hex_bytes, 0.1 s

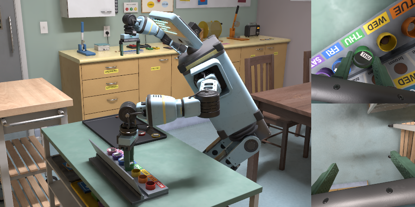R -164 367 2291, -1 100 0, -80 -1 -60, 110. L -106 644 1306, 0 100 -1, -23 -1 -97, 41. Base. Camera 702, 0 29 96, 100 0 0

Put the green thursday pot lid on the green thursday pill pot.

80080080080080080000080080081B800800800AD0800800800
